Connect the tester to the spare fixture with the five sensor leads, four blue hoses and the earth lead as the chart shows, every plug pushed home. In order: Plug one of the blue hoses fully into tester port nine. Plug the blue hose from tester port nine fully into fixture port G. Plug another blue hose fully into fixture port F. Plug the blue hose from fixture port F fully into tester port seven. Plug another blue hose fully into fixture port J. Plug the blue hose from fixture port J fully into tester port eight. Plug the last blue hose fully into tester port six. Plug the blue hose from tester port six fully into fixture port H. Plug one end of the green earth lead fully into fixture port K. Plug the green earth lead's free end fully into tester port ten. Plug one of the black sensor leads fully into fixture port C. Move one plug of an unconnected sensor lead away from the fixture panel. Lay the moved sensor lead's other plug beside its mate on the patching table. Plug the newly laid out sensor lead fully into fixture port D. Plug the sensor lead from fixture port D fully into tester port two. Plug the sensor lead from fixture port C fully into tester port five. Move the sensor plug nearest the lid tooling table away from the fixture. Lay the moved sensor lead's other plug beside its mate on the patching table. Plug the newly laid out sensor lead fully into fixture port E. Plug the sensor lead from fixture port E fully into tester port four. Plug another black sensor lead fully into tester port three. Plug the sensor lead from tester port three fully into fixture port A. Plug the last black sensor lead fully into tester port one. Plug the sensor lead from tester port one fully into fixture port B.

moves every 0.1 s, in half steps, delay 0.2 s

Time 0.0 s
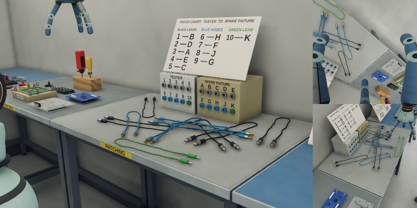C515 R430512538500600499419500559142t500418647i571541647m429541647e404448455

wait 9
R503504502499504502500t500501500i499500500m501500500
R519522504496522507500t500512500i490494500m510494500
R536544510491542511500
R546554513491558515500t500511499i491495499m509495499
R547556514490568517500t500507499i491495499m509495499
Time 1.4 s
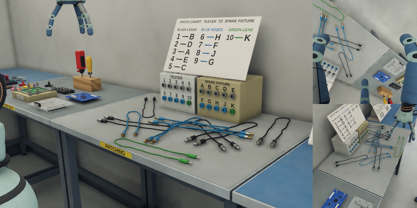C515 R431514539498600498424500565141t500421647i568539647m432539647e405448457

R545554510489570519500t500506500i490495500m510495500
R542550511489570519500t500505500i490494500m510494500
R541548510487570518500t500506500i489494500m511494500
R537546508486568520500t500507500i490494500m510494500
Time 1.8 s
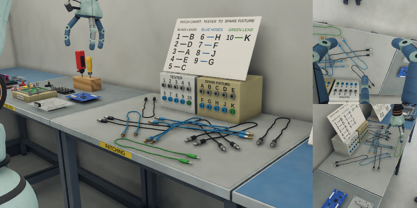C515 R441526541483598494463499593112t500434646i555532646m445532646e413453467

R535546507486568520500t500508500i490494500m510494500
R535546507483568520500t500508500i490494500m510494500
R534546506482566522500t500508500i490494500m510494500
R531546507481566524500t500509500i490494500m510494500
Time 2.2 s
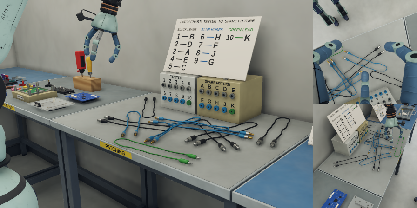C515 R448536543466594497515508599089t500442647i543525647m457525647e422459474

R531548507479566525500t500510500i490494500m510494500
R531548507477564523500t500512500i490494500m510494500
R531550507476564525500t500512500i489494500m511494500
R531552507474564529500t500512500i490494500m510494500
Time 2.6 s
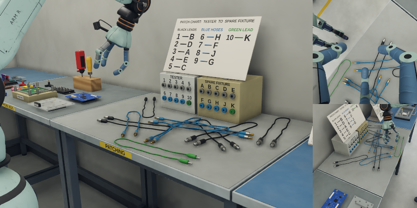C515 R455546545450587505558529577063t500453647i531518647m469518647e432466479

R532554505473562530500t500512500i495497500m505497500
R532556505473560530500t500512500i496498500m504498500
R534558506472558532500t500503500i498499499m502499499
R537562508471558534500t500507497i487492494m513492494
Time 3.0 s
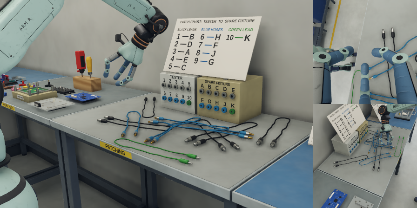C515 R461557547438577515576555534036t500468647i520512647m480512647e442475482

R542564508473552530500t500505500i499499500m501499500
R539560509478544526500t500511497i489494495m511494495
R534546509485528517500t500519491i480489487m520489487
R528534507493516508500t500499501i505503502m495503502
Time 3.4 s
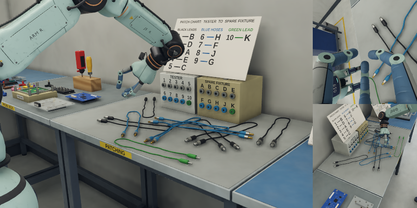C515 R469570549429565528565575489019t500477645i513507644m487507644e453488484

R516516505
R503504502500502500500
R500500500
hold
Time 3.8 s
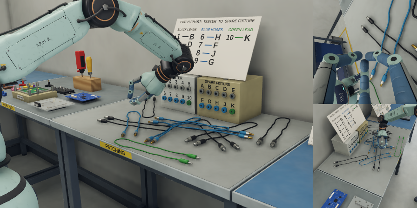C515 R475578550428561533556579474014t500483645i512507644m488507644e459496485

B501500499
B509501494
B523502484
B538503474
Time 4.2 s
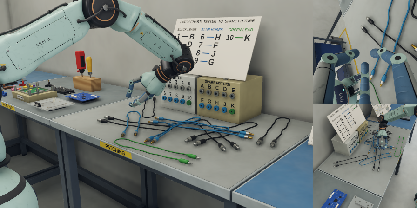C515 R475578550429561534556579474026t500479646i518510646m482510646e459496485

B549503467
B553503465
B551503466
B542503470
